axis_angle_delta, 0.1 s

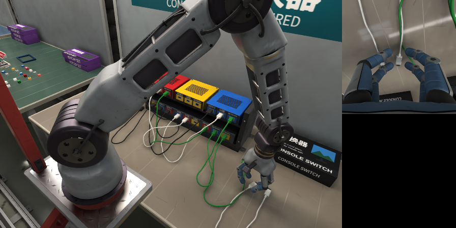R 614 -360 849, 0 0 -100, 26 97 0, 27, tips 19 -21 147, 18 21 147, -18 21 147, -18 -21 147. Base. Camera 66 -386 1481, 66 46 -59, 58 -81 2

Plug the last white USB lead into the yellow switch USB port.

position: 0.0 0.1 -1.2; rotation: -0.07 -0.05 -1.00 0.7; index: 0.0 0.0 0.0; middle: 0.0 0.0 0.0; ring: 0.0 0.0 0.0
